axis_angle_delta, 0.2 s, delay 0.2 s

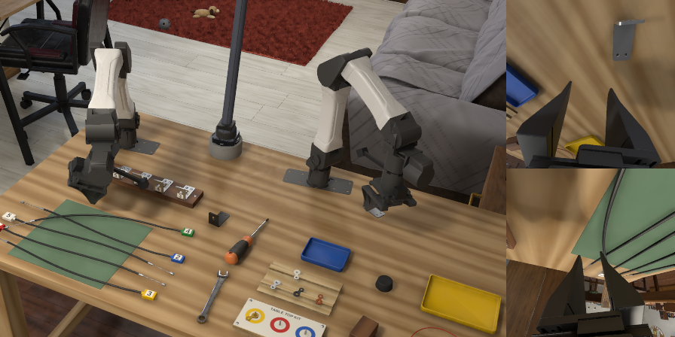R 393 -239 56, 4 -50 -86, 89 42 -20, 27. L 210 475 73, 6 -2 -100, -57 82 -5, 53. Camera 1600 467 1153, -79 -19 -59, -26 96 5

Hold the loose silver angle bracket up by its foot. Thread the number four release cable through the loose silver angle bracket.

right position: 0.7 0.6 -1.0; rotation: -0.31 -0.73 -0.60 18.5; gripper: 2.4
left position: -5.9 0.3 -1.6; rotation: 0.01 0.00 1.00 10.1
